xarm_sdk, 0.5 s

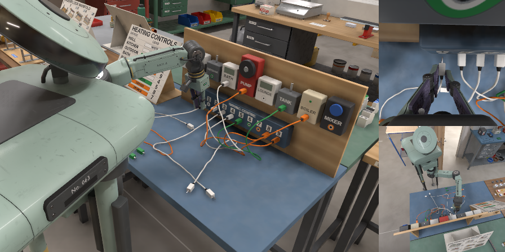R 839 -12 935, 24 -8 -97, -32 -95 0, 14. Base. Camera -258 -466 1558, 78 35 -52, 44 -90 5
arm.set_servo_cartesian([839.3, -11.9, 935.1, -179.9, -14.7, -18.7])
arm.set_gripper_position(97)
base.move(0.0, 0.0, 0.0)

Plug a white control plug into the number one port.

arm.set_servo_cartesian([855.5, -17.6, 935.6, -179.6, -15.0, -18.4])
arm.set_gripper_position(0)
